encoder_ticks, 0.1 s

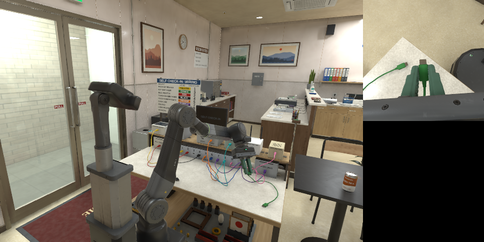R joints 23 28 78 -35 90 117, 408 -342 173, -43 -43 -79, -71 71 0, 15. Torso joints 331. Base. Camera -555 -516 656, 83 50 -24, 51 -86 2
2307,2372,2931,1655,3074,3382,15,331,0,0,2048

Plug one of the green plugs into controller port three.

2291,2325,2973,1626,3033,3311,0,331,0,0,2048
